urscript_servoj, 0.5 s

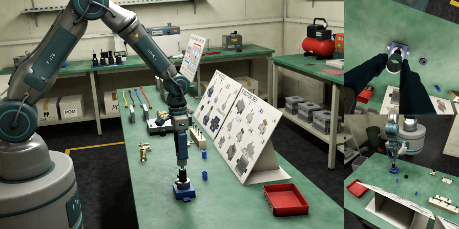R joints -16 34 111 0 35 9, 522 137 157, 0 0 -100, -13 99 0, 34. Torso joints 247. Base. Camera 475 -1077 684, 2 95 -30, 100 -4 -7
servoj([-0.2727, 0.5873, 1.9349, -0.0024, 0.6181, 0.1489])
rq_move(160)
set_torso([0.247])
set_base([0.000, 0.000, 0.0000])

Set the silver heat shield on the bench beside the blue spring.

servoj([-0.2684, 0.6924, 1.6991, -0.0023, 0.7529, 0.1443])
rq_move(193)
